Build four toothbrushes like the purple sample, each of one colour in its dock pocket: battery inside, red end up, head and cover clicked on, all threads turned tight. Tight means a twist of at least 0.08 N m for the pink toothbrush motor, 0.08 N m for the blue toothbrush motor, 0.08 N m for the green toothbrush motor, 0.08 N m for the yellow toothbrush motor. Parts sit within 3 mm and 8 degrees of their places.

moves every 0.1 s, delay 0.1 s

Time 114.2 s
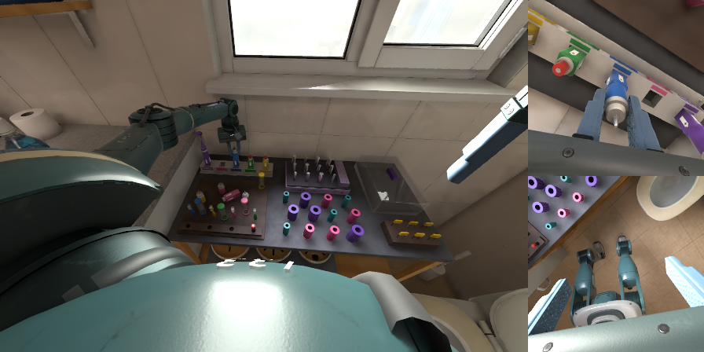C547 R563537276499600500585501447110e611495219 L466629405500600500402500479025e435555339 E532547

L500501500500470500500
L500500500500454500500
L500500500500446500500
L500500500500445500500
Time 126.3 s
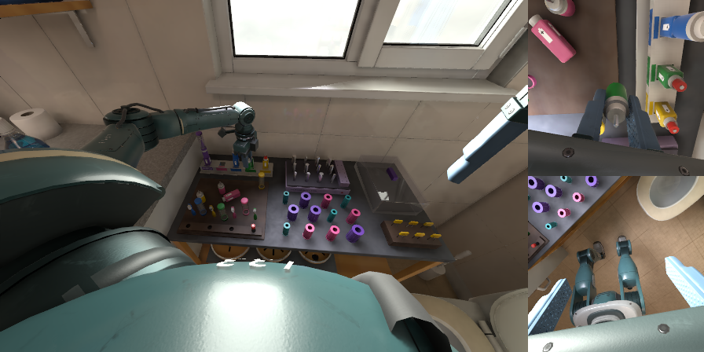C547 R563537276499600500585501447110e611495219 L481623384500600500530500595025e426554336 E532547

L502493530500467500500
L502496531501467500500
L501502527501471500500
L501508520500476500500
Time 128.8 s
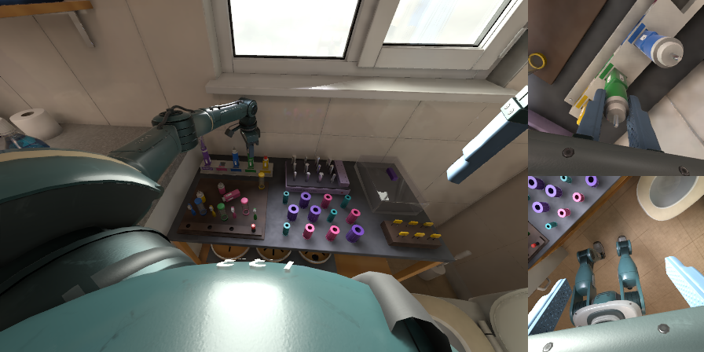C547 R563537276499600501585501447110e611495219 L483628404500600500469500595025e446557340 E532547

L499502500500554501500e500497501
L499502500500555501500
L499501500500555501500
L499501501500555500500
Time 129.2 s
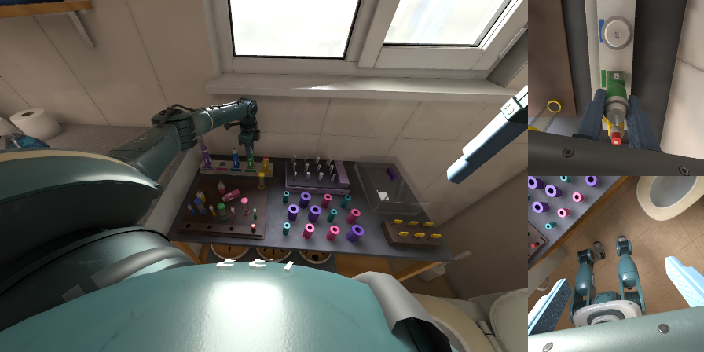C547 R563537276499600501585501447110e611495219 L483628404500600500540500592025e446557340 E532547

L499501501500555500500
L500501500500555501500
L500501500500554501500
L500501500500555501500e500497500
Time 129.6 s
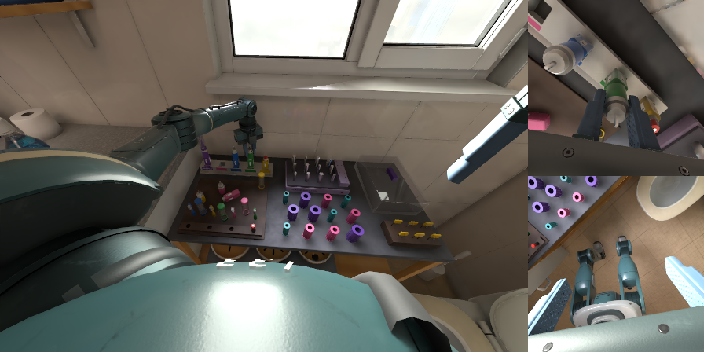C547 R563537276499600500585501447110e611495219 L483628404500600500594500534025e446557340 E532547

L499501500500554501500
L499501501500554500500
L499501501500554500500
L500501500501554501500
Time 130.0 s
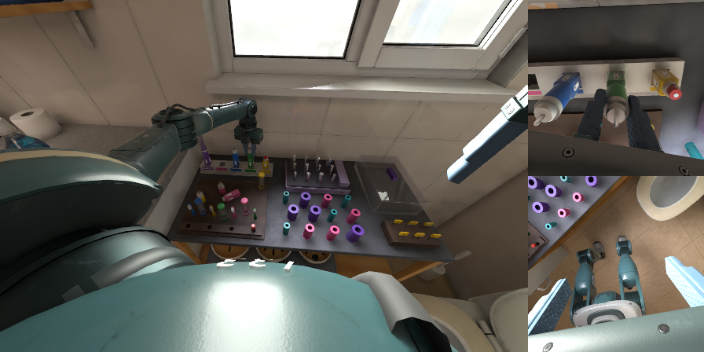C547 R563537276499600500585501447110e611495219 L483628404501600500590499456025e446557340 E532547

L500501500501555501500e499496501
L500501501500555501500
L500500501500555501500
L500500500501554501500
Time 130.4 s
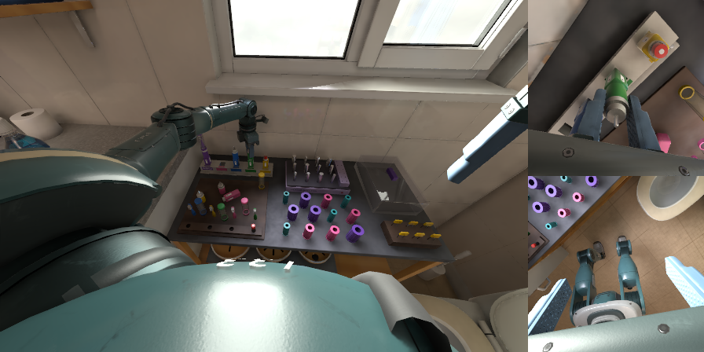C547 R563537276499600501585501447110e611495219 L483628404501600500531500405025e446556340 E532547

L499500500501554500500
L499500501500555500500
L500500501500554501500
L500500500501554501500
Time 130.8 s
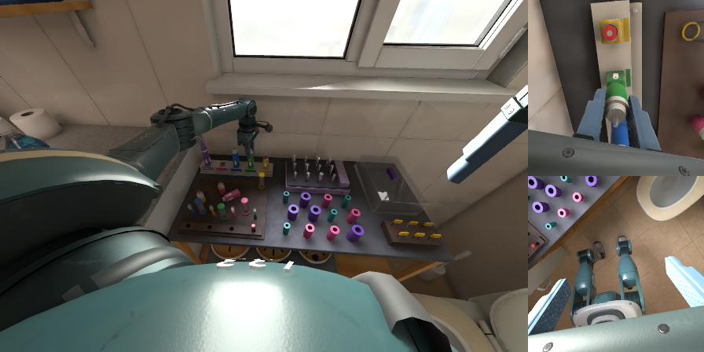C547 R563537276499600500585501447110e611495219 L483628404501600500453500412025e446556340 E532547

L500500500501554501500e500497502
L500500500500551501500
L500500501500532501500
L500500501500512500500
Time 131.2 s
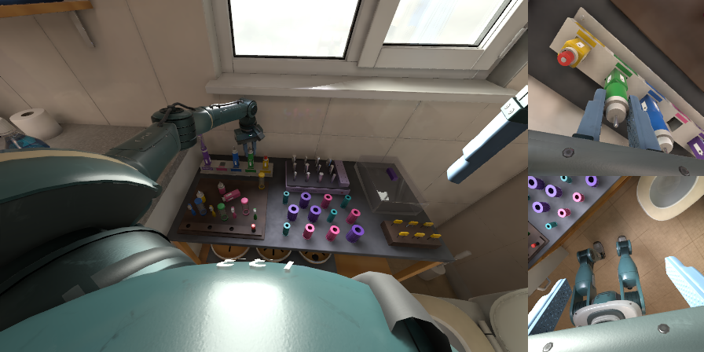C547 R563537276499600500585501447110e611495219 L483628403500600500403500476025e447556340 E532547

hold
L500500500
hold
hold
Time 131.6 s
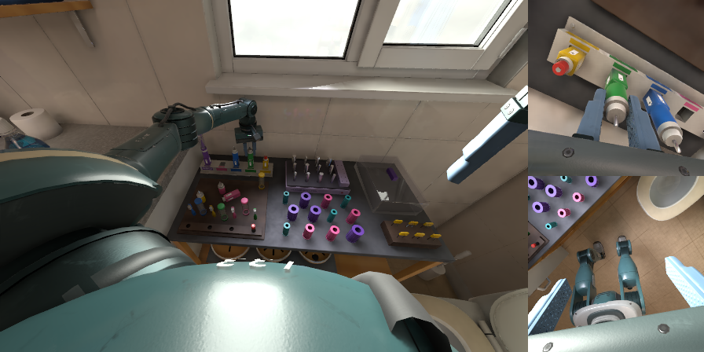C547 R563537276499600500585501447110e611495219 L483628404500600500402500481025e447556340 E532547

L499500500500495500510
L499500500500487500509
L500500500500470500500
L500500500500454500500
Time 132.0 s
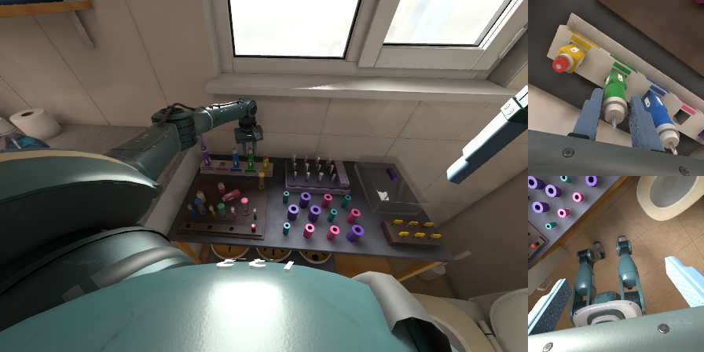C547 R563537276499600500585501447110e611495219 L483628404500600500404500472034e446556340 E532547

L500500500500447500500
L500500500500445500500e500499500
L501500500500445500500
L500500500500445500500
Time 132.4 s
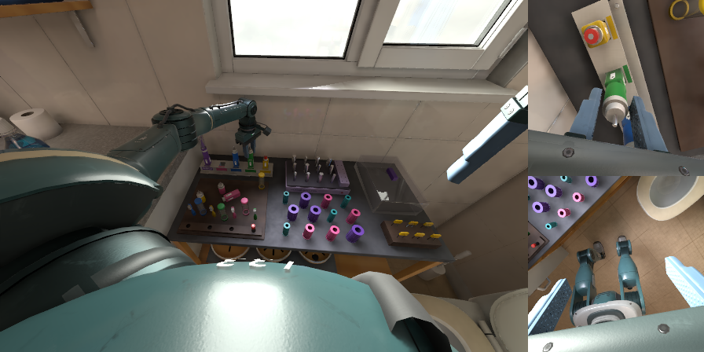C547 R563537276499600500585501447110e611495219 L483628403500600500447500415034e446556340 E532547

L500501499500445500500
L500500500501445499500e497498501
L500500500501445499500
L500500500500445500500
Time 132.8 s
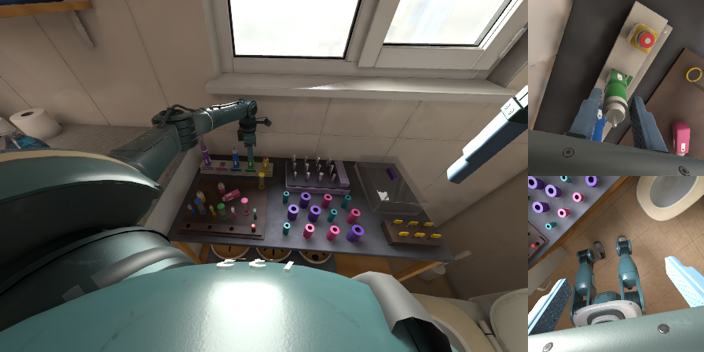C547 R563537276499600500585501447110e611495219 L483628404500600501535501406034e446556340 E532547

L500500500499445500500
L500500500500445499500
L500500500500445499500e499499500
L499500500500445500500
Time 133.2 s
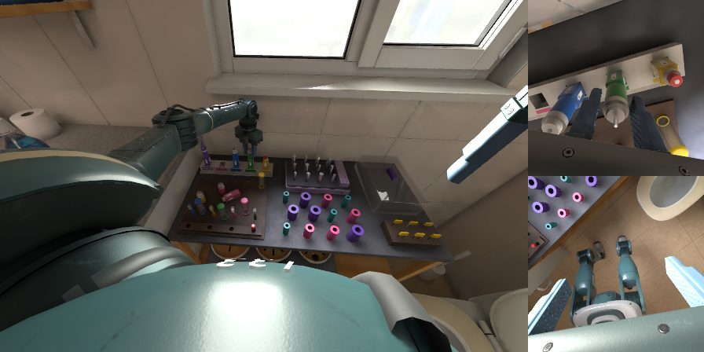C547 R563537276499600500585501447110e611495219 L483628404500600500587500451034e446557340 E532547

L500499500500446500500
L501501499500445500500
L500501500500445500500
L500500500500445499500e500499501
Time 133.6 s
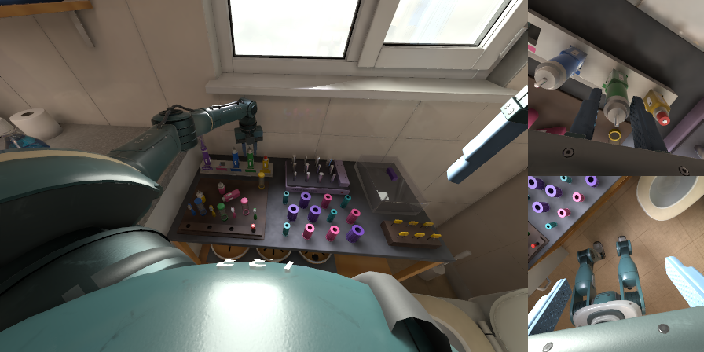C547 R563537276499600500585501447110e611495219 L483628403500600500596500529034e446557340 E532547

L500499500500445499500
L500499500501445500500
L500500500500445500500
L500500500500445500500
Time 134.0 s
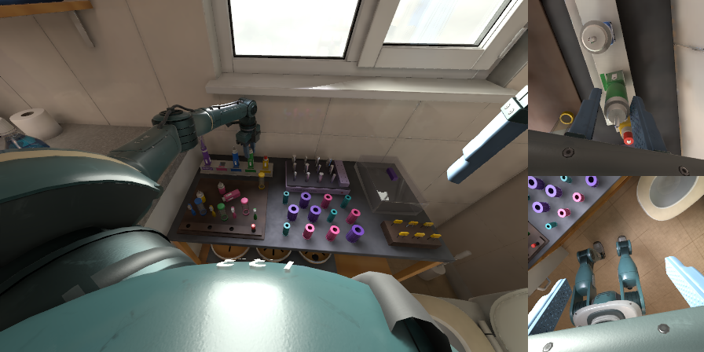C547 R563537276499600500585501447110e611495219 L483628403500600500544500590034e446557340 E532547

L500501500500445500500e500499499
L500501500500449500500
L500500500500468500500
L500500500500488500500
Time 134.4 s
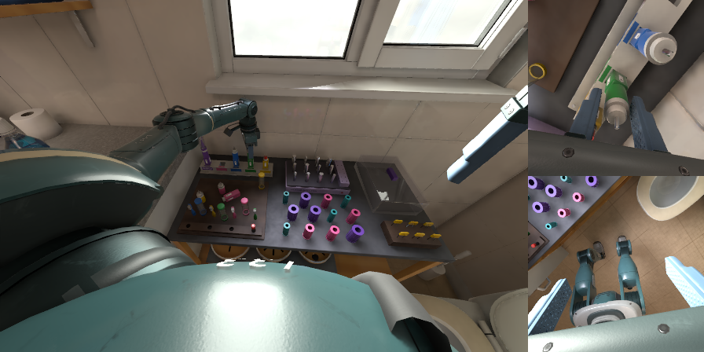C547 R563537276499600500585501447110e611495219 L483628404500600500467500594034e447557340 E532547

L500500500
hold
L500500500500502500487
L500500500500508500500
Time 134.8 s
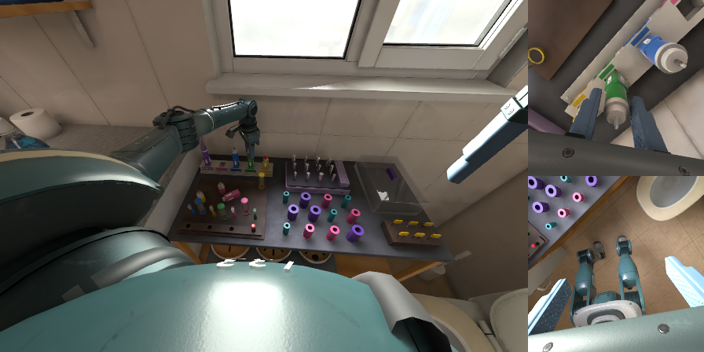C547 R563537276499600500585501447110e611495219 L483628403500600500457500590034e447558340 E532547

L500500500500517500500
L500500500500533500500
L500500500500547500500
L500500500500553500495e499497501
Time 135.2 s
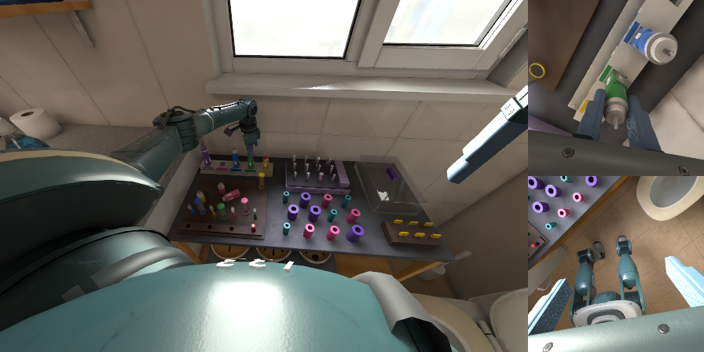C547 R563537276499600500585501447110e611495219 L483628403500600500492500600025e447558340 E532547

L500499500500554500500
L500499500500554500500
L500500500500554500500
L500500500500555501500
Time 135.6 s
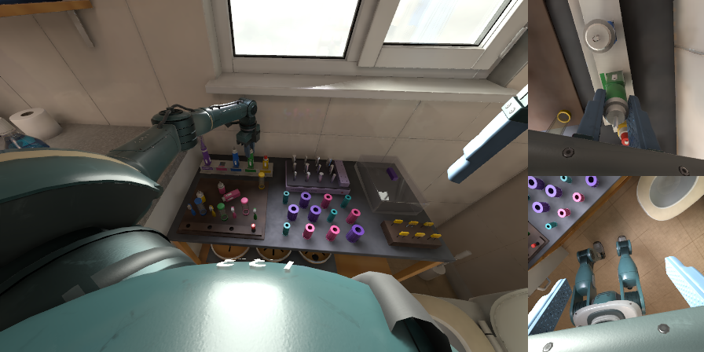C547 R563536276499600500585501447110e611495219 L483628404500600500566500575025e446557340 E532547

L500500500500554501500
L500500500500555501500e501496501
L499500500500554500500
L499499500499554501500
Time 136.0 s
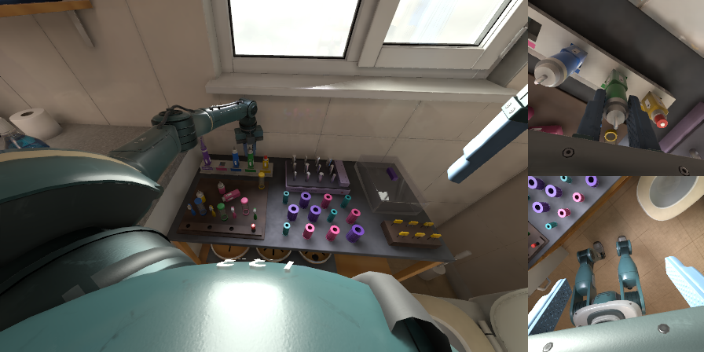C547 R563537276499600500585501447110e611495219 L483628404500600501599500515025e446557340 E532547

L499500499500555501500
L499500499500555501500
L499500500500555501500
L499500500500554501500
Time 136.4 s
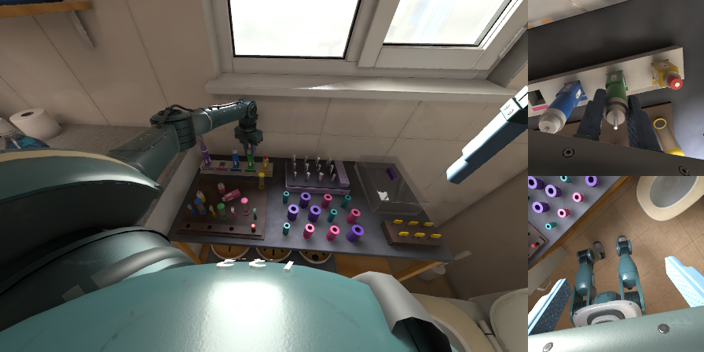C547 R563537276499600500585501447110e611495219 L483628403501600500572500431025e446557340 E532547

L499499500500554501500e501495502
L499499500500554501500
L499499500500554501500
L499500500500555501500
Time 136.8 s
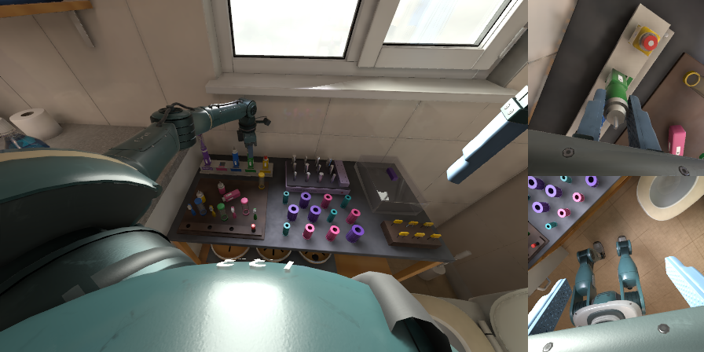C547 R563537276499600500585501447110e611495219 L483628403501600500502500400025e446556340 E532547

L499500500501555501500
L499500500501554501500
L499500501501554501500
L500500501500555502500e504497500
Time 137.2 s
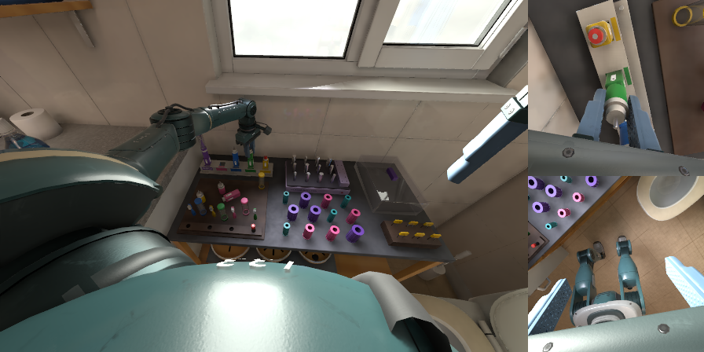C547 R563537276499600500585501447110e611495219 L483628403501600500437501423025e445556340 E532547

L500500500500551502500
L500500500500532501500
L499499500500512500500
hold
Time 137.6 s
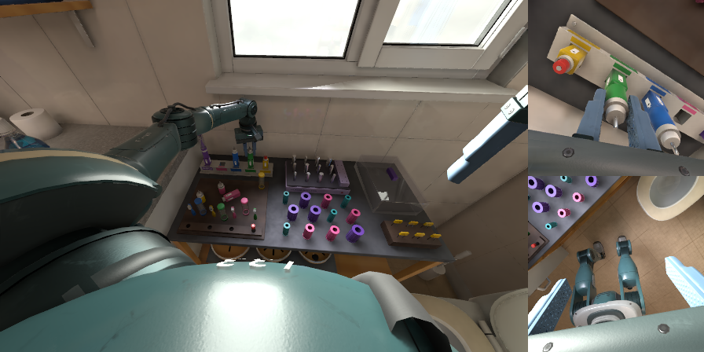C547 R563537276499600500585501447110e611495219 L483628403500600500402500479025e446556340 E532547

hold
L500501500500495501510
L500501500500486501509
L500501500500470500500
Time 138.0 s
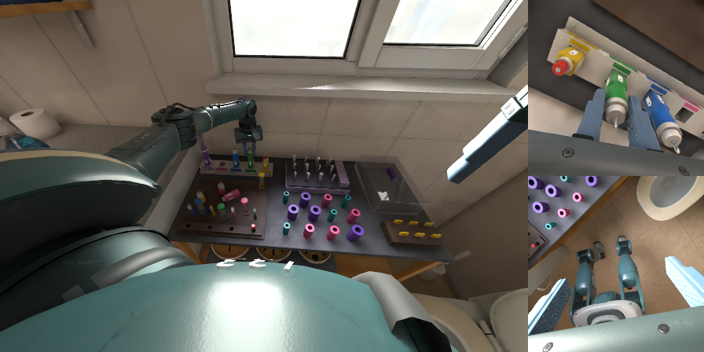C547 R563537276499600500585501447110e611495219 L483628403500600500403500476031e447556340 E532547

L501501500501454500500
L500500500500446500500
L500500500500446500500e500498500
L500500500500445499500
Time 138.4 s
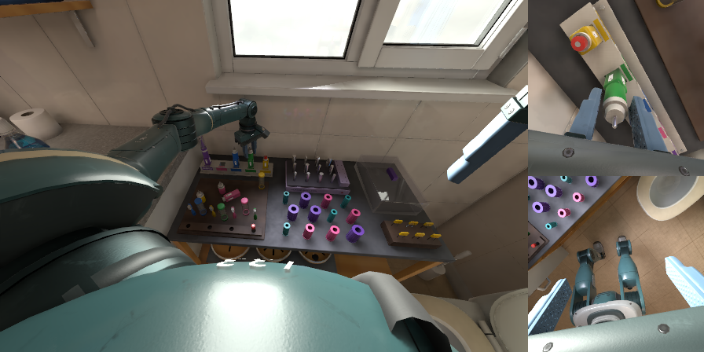C547 R563537276499600500585501447110e611495219 L483628404500600500439500421034e446556340 E532547

L500500500500445500500
L500500500500445500500
L501500500500445500500
L500500500500445499500e499498500
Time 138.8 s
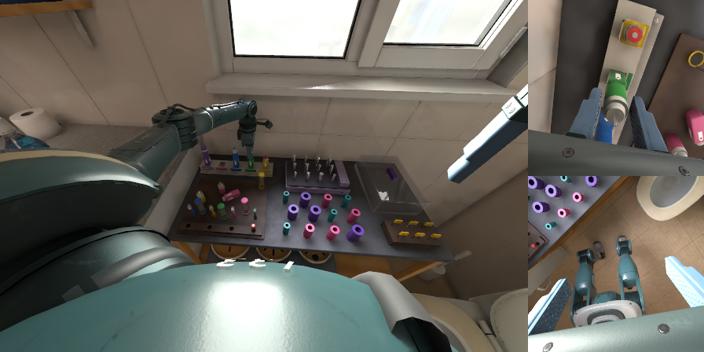C547 R563536276499600500585501447110e611495219 L483628404500600500505500400034e447557340 E532547

L500500500500445499500
L500500500500445500500
L500501499500445500500
L500500500500446500500
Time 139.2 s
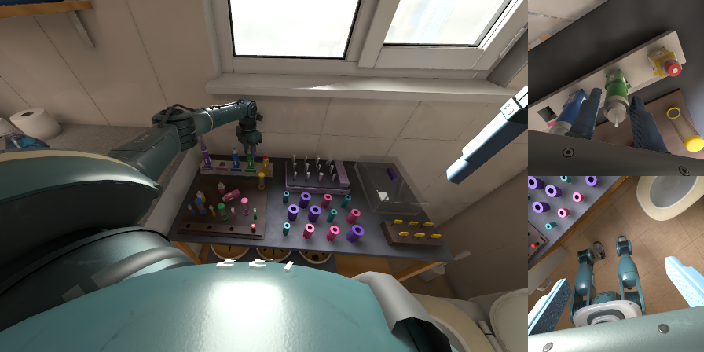C547 R563537276499600500585501447110e611495219 L483629404500600500576500435034e447557340 E532547

L500500500500445500500e501499500
L500500500500445500500
L500499500501446499500
L500500500500445499500
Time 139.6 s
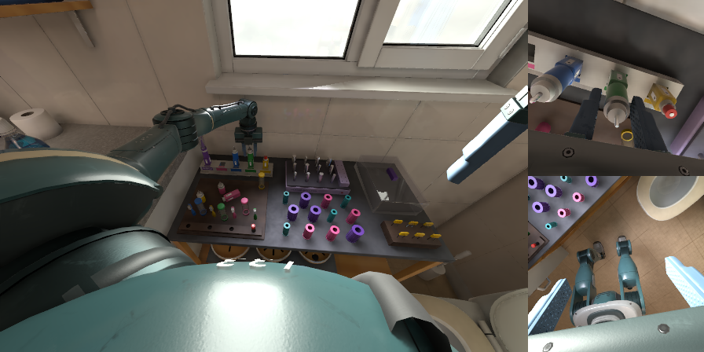C547 R563537276499600500585501447110e611495219 L483629404499600500599501510034e447557340 E532547

L500500500500445500500
L500500500500445500500e501498501
L500500500500446500500
L500500500500445499500
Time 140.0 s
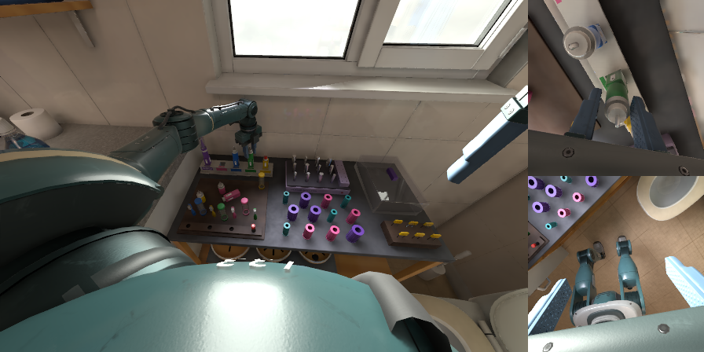C547 R563537276499600500585501447110e611495219 L483629403500600500554500584034e447557340 E532547

L501500500500445499500
L500500500500445500500
L500500500500448500500
L500500500500467500500e500498500
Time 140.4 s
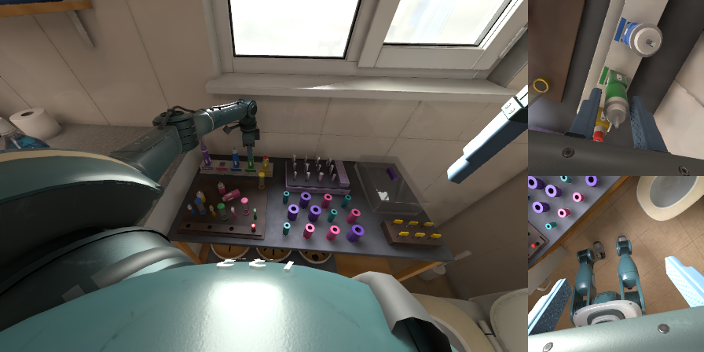C547 R563537276499600500585501447110e611495219 L483628404500600500486500599034e447558340 E532547

hold
hold
L500500500500500500500
hold
hold
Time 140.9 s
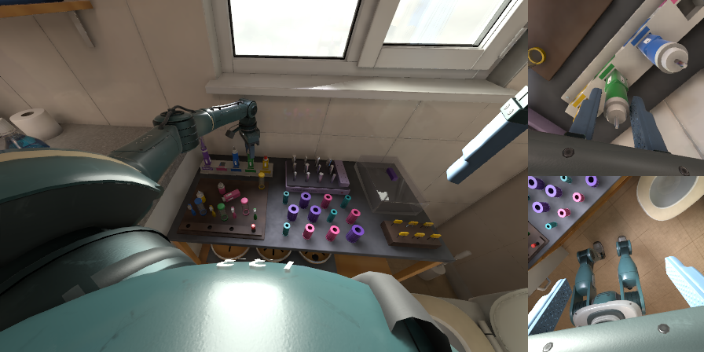C547 R563537276499600500585501447110e611495219 L483629403500600500457500590034e447557340 E532547

L500500500500508500486
L500500500500518500500
L500500500500533500500
L500500500500547500500
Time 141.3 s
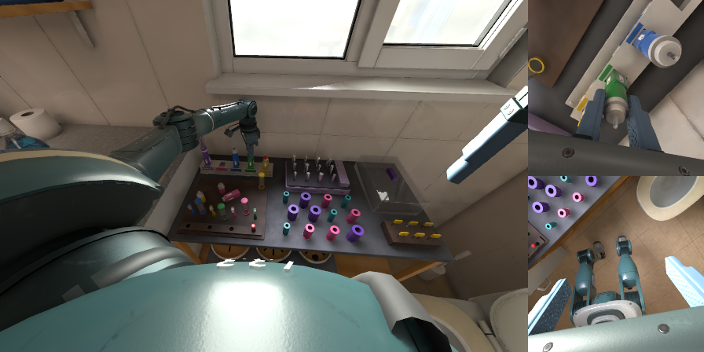C547 R563537276499600500585501447110e611495219 L483629403500600500475500597025e447558340 E532547

L500500500500553500500
L500500500500554501500
L500500500500554501500e500496500
L500500500500554500500
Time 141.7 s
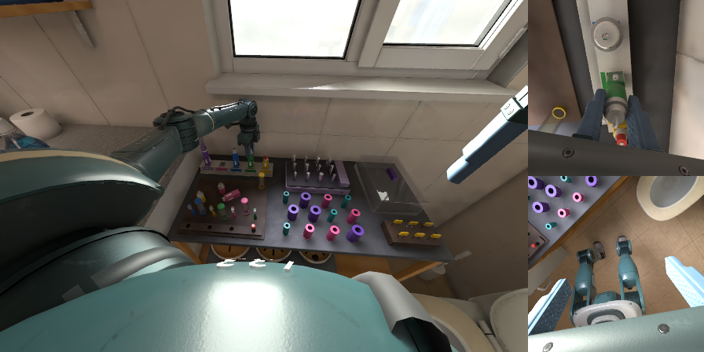C547 R563537276499600500585501447110e611495219 L483629403500600500550500587025e447558340 E532547

L499500500500554500500
L499500500500555500500
L500500500500555501500
L500500500500554501500
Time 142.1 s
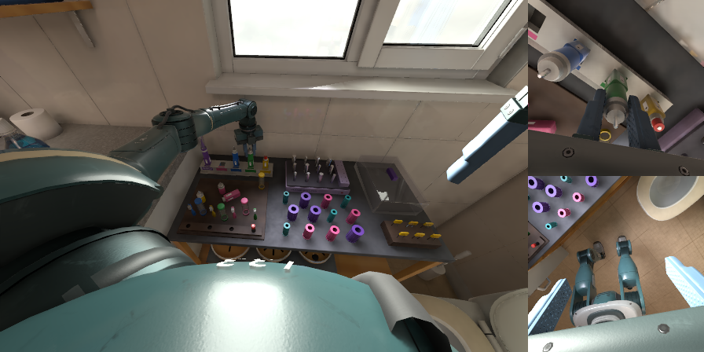C547 R563537276499600500585501447110e611495219 L483629404500600500597500525025e446557340 E532547

L500500500500555501500e500497501
L499500500500554500500
L499500500500554501500
L499500500500555501500
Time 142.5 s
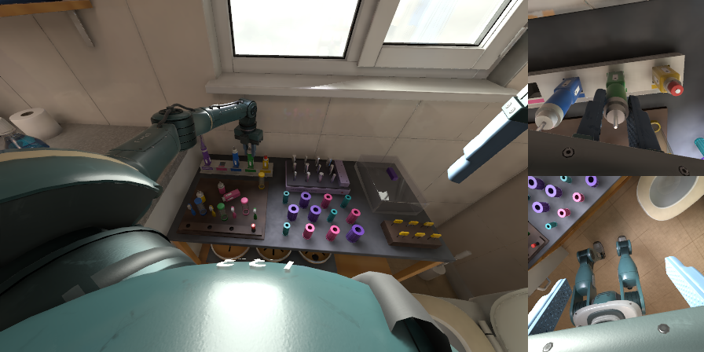C547 R563536276499600500585501447110e611495219 L483628404501600500585500448025e446556340 E532547

L499500500500555501500
L499499500500554501500e501497501
L499499500500555501500
L499499500500555501500
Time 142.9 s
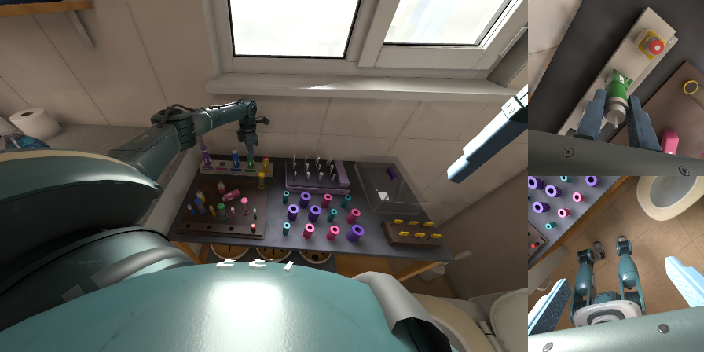C547 R563537276499600500585501447110e611495219 L483629403501600500521500402025e446557340 E532547

L500500500500554501500
L500500500500555501500
L499500500500554501500
L499500500500554501500e501497501
